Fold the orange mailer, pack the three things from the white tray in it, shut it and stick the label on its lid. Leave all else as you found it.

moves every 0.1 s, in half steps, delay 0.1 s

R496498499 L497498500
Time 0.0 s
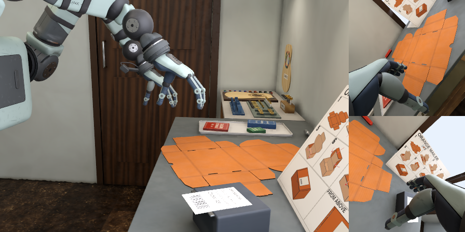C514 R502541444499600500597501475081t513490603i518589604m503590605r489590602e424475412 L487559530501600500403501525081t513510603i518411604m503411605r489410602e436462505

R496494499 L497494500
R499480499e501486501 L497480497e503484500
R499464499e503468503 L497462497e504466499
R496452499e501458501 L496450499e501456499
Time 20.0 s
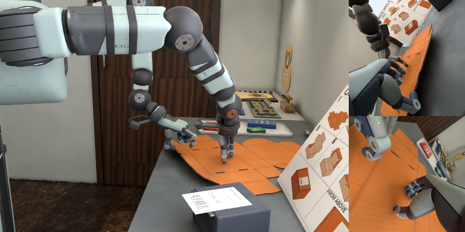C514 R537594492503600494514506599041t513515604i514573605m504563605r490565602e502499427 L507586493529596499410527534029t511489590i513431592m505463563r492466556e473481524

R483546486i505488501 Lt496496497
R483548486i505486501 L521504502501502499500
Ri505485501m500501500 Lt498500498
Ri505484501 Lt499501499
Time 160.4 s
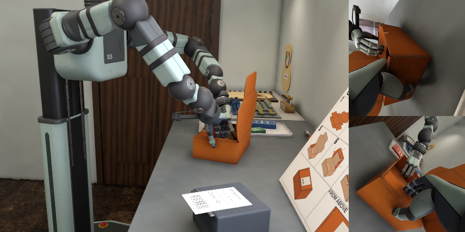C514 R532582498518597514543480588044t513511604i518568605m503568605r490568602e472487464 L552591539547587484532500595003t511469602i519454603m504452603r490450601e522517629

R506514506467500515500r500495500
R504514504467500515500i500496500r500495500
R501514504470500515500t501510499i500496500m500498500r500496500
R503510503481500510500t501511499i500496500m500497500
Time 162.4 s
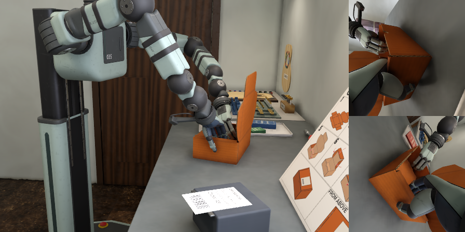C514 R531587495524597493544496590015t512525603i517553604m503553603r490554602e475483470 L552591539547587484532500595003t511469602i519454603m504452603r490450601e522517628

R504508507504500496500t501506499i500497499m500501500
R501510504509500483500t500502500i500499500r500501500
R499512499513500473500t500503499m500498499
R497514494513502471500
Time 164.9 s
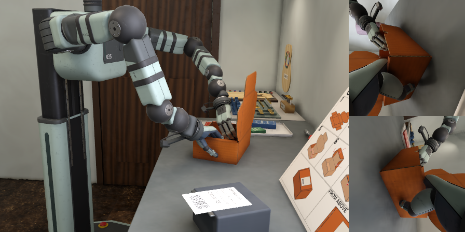C514 R531592493552585499542476588003t509532602i515546603m503549603r489551601e471496461 L552591539547587484531500595003t511469602i519454603m504452603r490450601e522517628

R504530501486502511500
R503532503486500511500t507527486i495487494
R503532503486498511500
R501532501486500511500
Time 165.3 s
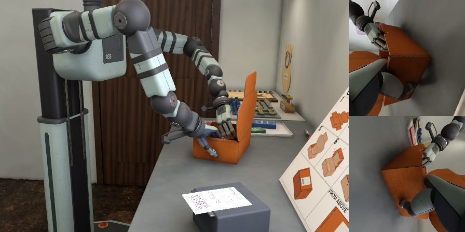C514 R531592493549587489544486589002t510532601i524546604m504549603r490551601e474492464 L552591539547587484531500595003t511469602i519454603m504452603r490450601e522517628

R503532503486500511500
R503532503486498511500
R503530500489498508500
hold
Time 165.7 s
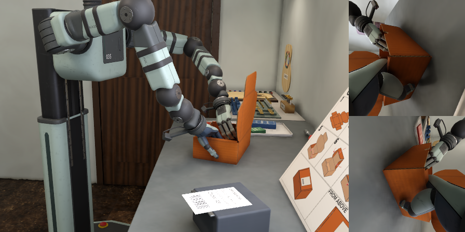C514 R531593493544588481544498590003t508532602i522546604m504548603r490550601e476488469 L552591539547587484531500595003t511469602i519454603m504452603r490450601e522517628

hold
hold
R501532499
R501534499
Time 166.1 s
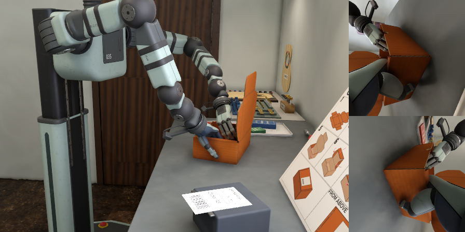C514 R531593494544587479544500590003t509531602i522546604m504548603r490549601e477487470 L552591539547587484531500595003t511469602i519454603m504452603r490450601e522517628

R501534499
R501534499
R501536499
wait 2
R501514499507498502500
R497522497514498497500t508527487i495489495m499497499
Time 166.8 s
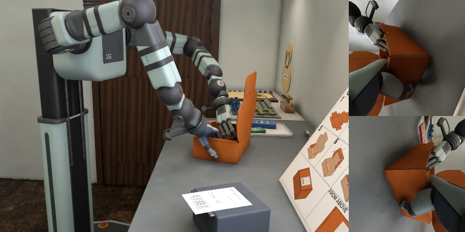C514 R531594494544588479544500590003t508530602i521545603m504547602r490549600e477488470 L552591539547587484531500595003t511469602i519453603m504452604r490450601e522517628

R496522496519498493500t507521491i495492496m499498499
R493516496519496493500t505515495i497495498m500499500
R496512496520496492500t503505499i502498500m501499500
R493508496521496490500t501500500i504500500m501500500r500500499
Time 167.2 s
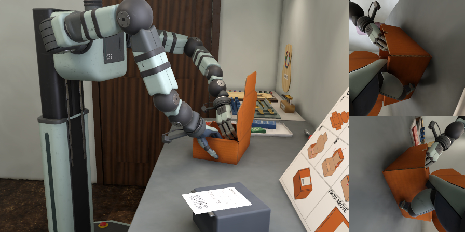C514 R531594494546588490544487589004t507530602i517546603m503548603r490549601e474491465 L552591539547587484532501595003t511469602i519453603m504452603r490450601e522517628

R492504494523496489500i503501500r500501500
R490502493521496490500t502501499m500501499r500501500
R490502490514498492500t502502499i501501500m500501499r500501500
Rt502501499i501502500m500502499r500502500
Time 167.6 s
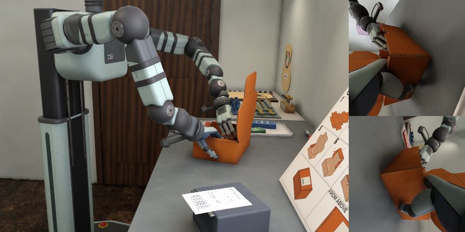C514 R531592494551586502542473586010t507526603i521547604m504549604r490551601e471497460 L552591539546587484532501595003t511469602i519453603m504452603r490450601e522517629

Rt502499500
hold
Rt501500500
Rt504499502i496504501m499504502r499502501
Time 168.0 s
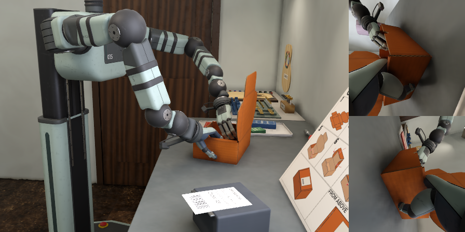C514 R530592494553585505541470586011t509527602i523550604m504552603r490554601e470498459 L552591539547587484532501595003t511469602i519453603m504452603r490450601e522517629

Rt503501502i495504501
hold
Rt501503501i498501501
Ri499501500
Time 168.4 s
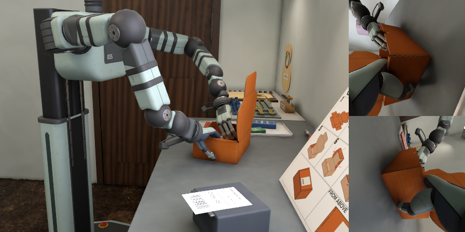C514 R530592494553585505541469586016t512527604i518554605m503556605r489557602e470499459 L552591539547587484532501595003t511469602i519454603m504452603r490450601e522517629

Rt502511497i500494498m500497499r500498499
Rt503523490i499486495m500493498r501495499
Rt505534481i499480492m500489496r501494498
Ri499484493r501494498
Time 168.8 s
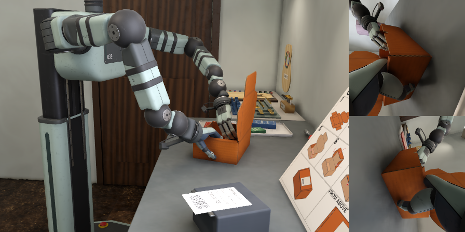C514 R530593493553585505541470586007t512531604i517549604m503552604r490555602e470498459 L552591539547587484532501595003t511469602i519454603m504452603r490450601e522517629

Rt505532482i500486494m501493497r500495499
R499504499
hold
Rr500495498
R499508499497498500500
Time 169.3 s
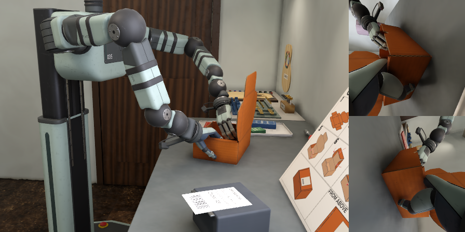C514 R530593493552585504542470586004t512532603i518547604m504550604r490553602e470498459 L552591539547587484532501595003t511469602i519454603m504452603r490450601e522517629

R500518500486498505500
R500524500479498510500
R500526500481498510500
R499526501483500508500
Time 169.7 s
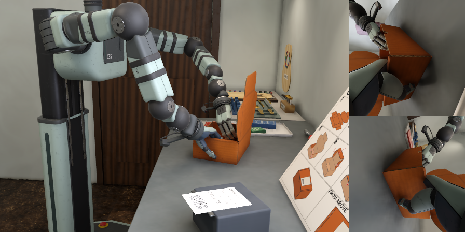C514 R530593493548588495542482589004t512534603i518549604m504551604r489553601e473493463 L552591539547587484532500595003t511469602i519454603m504452603r490450601e522517628

R499526501483502508500i498484493r501496499
R500528503483502508500
R501530501483502508500
R501528499483502508500
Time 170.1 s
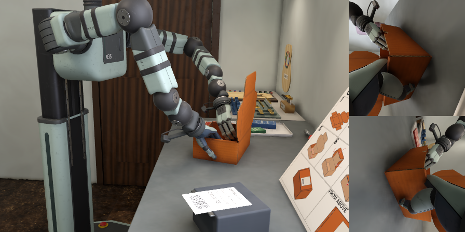C514 R530594493544589487543492590003t510534603i514549604m504550603r490552601e475490466 L552591539547587484532500595003t511469602i519454603m504452603r490450601e522517628

R501528499484500507500
R501528499486500505500
hold
R501528496496500504500
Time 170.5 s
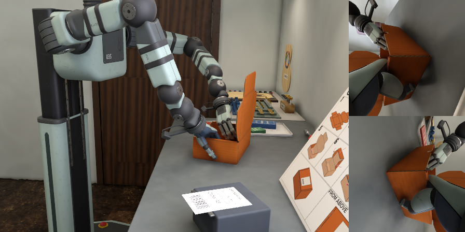C514 R530594494541589479543502590003t510534603i514549604m504550603r490551601e477487471 L552591539547587484532500595003t511469602i519453603m504452603r490450601e522517628

R501526496
hold
R504504499500500500500 L504504499500500500500
hold
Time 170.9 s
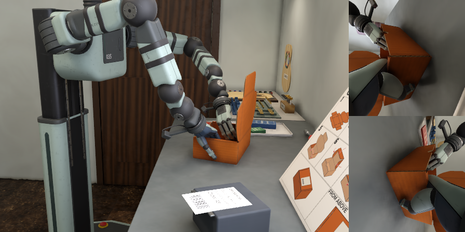C514 R530594494541589478543503590003t510534603i514549604m504550603r490551601e477486472 L552591539547587484532500595004t511469602i519453603m504452604r490450602e522517628

hold
hold
hold
hold
R497500500 L497498500500500500500
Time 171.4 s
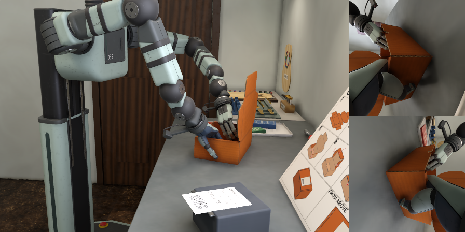C514 R531594493541589478543502590003t510534603i514549604m504550603r490551601e477485472 L553591539547587484531501595004t512469602i519453603m504451604r490450602e522516629

hold
L497500500
R499500501
Lt505472485
R497498500 L497498500
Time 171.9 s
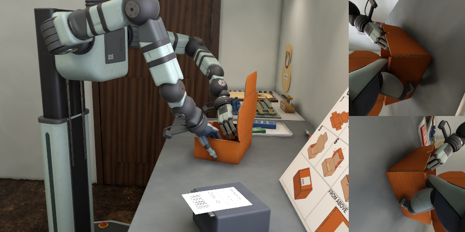C514 R530593493541589478543503590004t511534603i514549604m504550604r490551601e477485472 L553591539547587484532501595004t512469602i519453603m504451604r490450602e522516629

hold
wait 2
Rt505526486 Lt504474488i497513494
Rt502513495i502493498m500497499r500499500 Lt501488496i498506498m500503499r500502499
Rt500499500i500501500m500501500r500501500 Lt501500500i501500500m501500500r500499500
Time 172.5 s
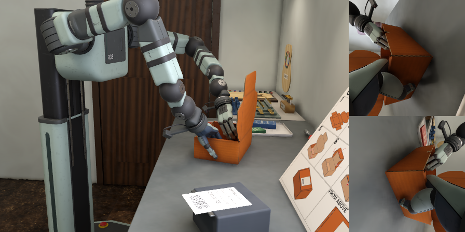C514 R530593493541589478543502590004t511534603i514549604m504550604r490551601e477485472 L553591539547587484532501595004t512469602i519453604m504451604r490450602e522516629

Lt501501500i502500500m500499500
Ri499501500m500501500r500501500 Li501499500r500499500
Rt500500499i499501500m500501500r500501500 Lt500500499i501499499m500499499r500499500
Rt500499500i499502500m500502500r500503500 Lt500501499i501498499m500498499r500498500
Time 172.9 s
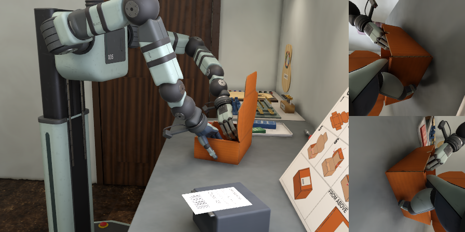C514 R530593493541589478543502590008t510531603i514551604m504552604r490552601e477485472 L553591539547587484532501595008t512471603i519451604m504450604r490448602e522516629

Rt501494500i499506500m500506500r500506500 Lt500506500i501494500m500494500r500494500
Rt502490501i501506501m500505501r500506501 Lt501508501i499493501
Rr500504501 Lt501506502i498494502m500495502
Rt501495501i503502501r500501501 Lr500498500
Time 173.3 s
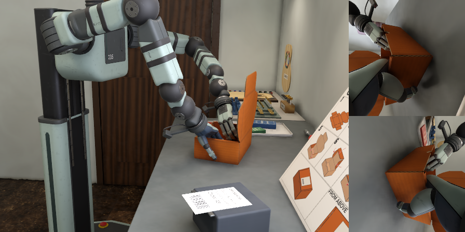C514 R530593493541589478543503590020t512524604i514556605m504557605r490558602e477485472 L553591539547587484531501595019t512477603i520445604m504444604r490443602e522516629

R496500501501500501500t501496500i502503500m500503500r499502500 L496500504503502506500t500504501i499496501m500496501r500497500
R490502501506500503500t500499500i503501500m499500500r499500500 L491500506501506510500t500501500i499499500m499499500r500499500
R489484503508500506500t500496500i502504500m500503500r500504500 L493480504500508511500t500504500i499496500m499496500r500497500
R491456503510502507500t500495500i501505500m500504500r500505500 L496452501501504513500t500505500i500495500m500495500r500495500
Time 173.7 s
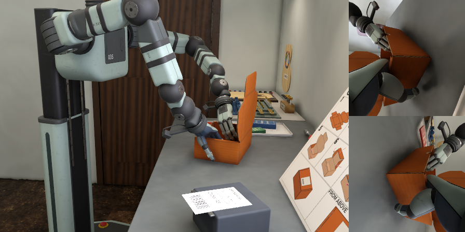C514 R529593494538590481543500590026t512520604i517559605m503559605r489559602e476484471 L552590539541589483535502594026t512480604i518441605m503441605r490441602e522514629

R493426498513510510500m500505500 L499424499503498514500i500495500
R492412491515516519500 L500408500504494516500
R486418483519524523500 L500428500504496513500m500499500e504470496
R482432476524532524500 L499470499e503494494
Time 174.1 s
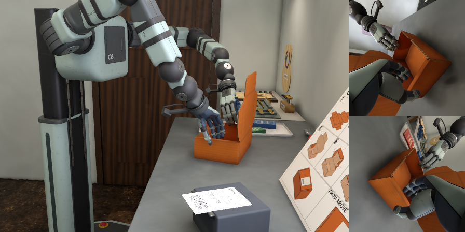C514 R528577493528595487551497586035t512516604i517563605m503564605r489564602e471473470 L552574539533593485532504594035t512484604i518437605m504436605r490436602e523506629

R479446470526538527500 Le499500496
R478454466526538527500
R478460466526538525500
R479462467528540523500
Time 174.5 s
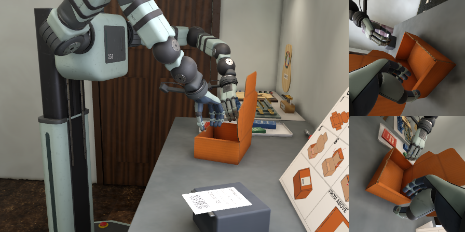C514 R523566486506600502573494568036t512515604i517564605m503564605r489564602e462464465 L552573539531594486532504595036t512485604i518436605m503436605r490436602e523505629

R485464470529538522500
R493468470531538518500
R502470470534538515500 L499498501
R508472470534538512500
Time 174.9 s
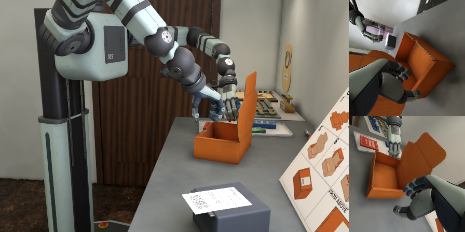C514 R520559480495597525591494541036t512515604i517564605m503564605r489564602e453463458 L552573539531594486532504595036t512485604i518436605m503436605r490436602e523505629

R515476475535536508500
R523480478537536503500
R527482479537538501500
R534484481537538498500
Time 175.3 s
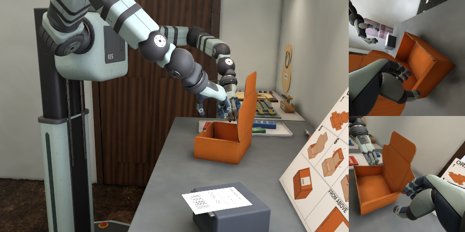C514 R525554475501586551599492512036t512515604i517564605m503564605r489564602e447468451 L552573539531594486532504595036t512485604i518436605m503436605r490436602e523505629

R536484482538536496500
R534486484538536496500
R536486485537536495500
R536486485537536495500
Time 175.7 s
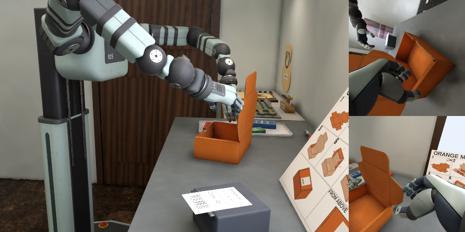C514 R534550472520568571598491481036t512515604i517564605m503564605r489564602e443477444 L552573539531594486532503595036t512485604i518436605m503436605r490436602e523505629

R523488489526526498500
R509494497510512499500
hold
hold
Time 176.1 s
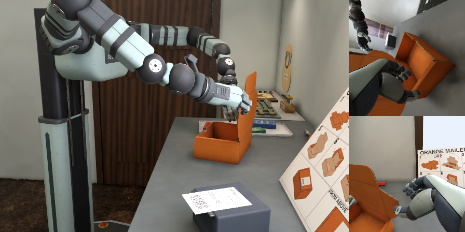C514 R539548470533556576593493465036t512515604i517564605m503564605r489564602e443483442 L552573539531594486532503595036t512485604i518436605m503436605r490436602e523505629

hold
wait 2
R494498503 L496498504
hold
hold
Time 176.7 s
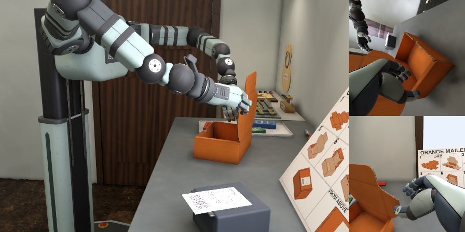C514 R538548470532556576593493465036t512515604i517564605m503564605r489564602e442483442 L552573540531594486532503595036t512485604i518436605m503436605r490436602e523505629

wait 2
Lt500503501i500496500m500499500
Lt500516501i500482498m500489500r500495500
Lt500532496i500469494m500472496r500483499
Lt500538488i500462487m500464491r500465493
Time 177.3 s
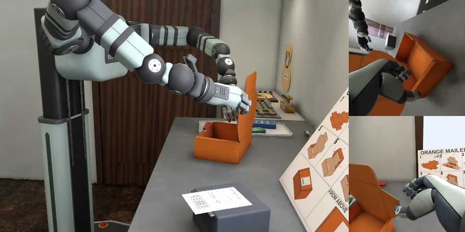C514 R538548470532556576593493465036t512515604i517564605m503564605r489564602e442483442 L552573540531594486532503595044t512489605i518431605m503434606r490435602e523505630

Lt500532484m500468488r500463489
Li500482489
Lt501508492m500487492r500488493
Lr500492494
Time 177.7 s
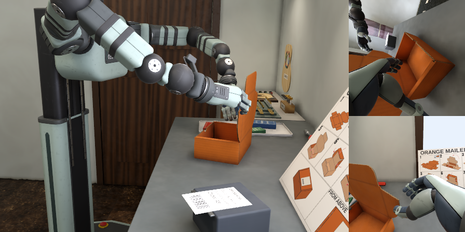C514 R538548470532556576593493465036t512515604i517564605m503564605r489564602e442483442 L552573540531594486532503595081t512528592i518394593m503396595r490397593e523505630

Lt501500500i500500501m500499500r500499500
L495500527501498504500t500497504i500504504m500505504r500504503
L492500564504496513500t500496504i500505504m500505504r500505504
L491500586507494516500t500496504i500506504m500505504
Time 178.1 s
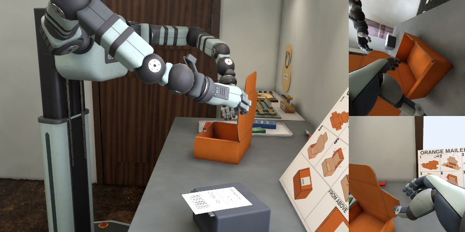C514 R538548470532556576593493465036t512515604i517564605m503564605r489564602e442483442 L552573542530594486532503595081t513530590i518391591m503392593r490393591e522505631

L493502590507494516500t500497502r500501501
L491504589507496516500t500498502
L491504586507496516500i500500501
L491504586508496517500t500495503i500505503m500503501e480502539
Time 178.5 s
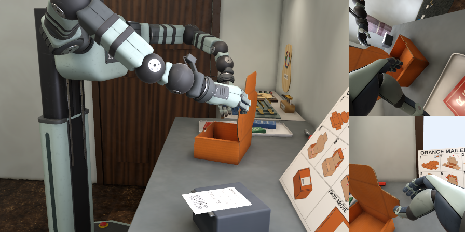C514 R538548470532556576593493465036t512515604i517564605m503564605r489564602e442483442 L550573561519598492528503596081t513526594i518397595m503397597r490396593e517503643

L491502586508496517500t499500500i500501500m500499500
L493504588507496516500t499500500m500499500
L491502586507494516500t500501499
L492502561505496511500
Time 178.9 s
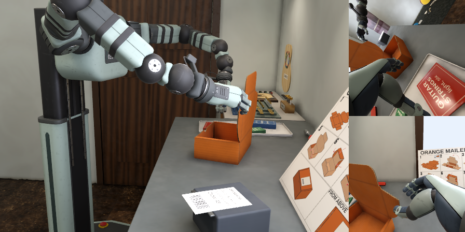C514 R538548470532556576593493465036t512515604i517564605m503564605r489564602e442483442 L548575580507600497524501597081t512524596i518399596m503397597r490396593e512502652

L495500524i500499500
hold
L499498499500500500500
L499500499t500501499m500500499
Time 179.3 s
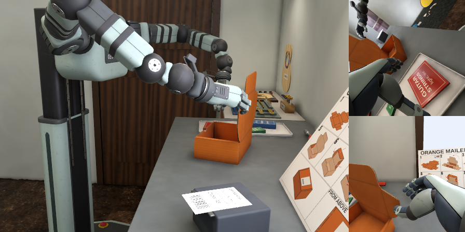C514 R538548470532556576593493465036t512515604i517564605m503564605r489564602e442483442 L547575588502600500523500597081t513524595i518397595m503397597r490396593e509501655

L495524489
L488556473500502500500
L486568471
L490562479
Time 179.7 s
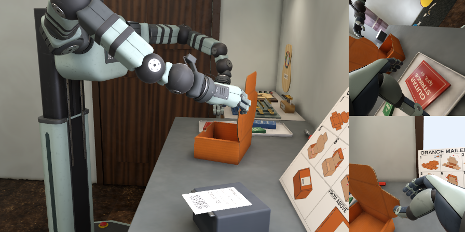C514 R538548470532557576593493465036t512515604i517564605m503564605r489564602e442483442 L546581585501600500523500597081t513525594i518397595m503397596r490396593e511504652

L493554490
L496550499
L496532501
hold
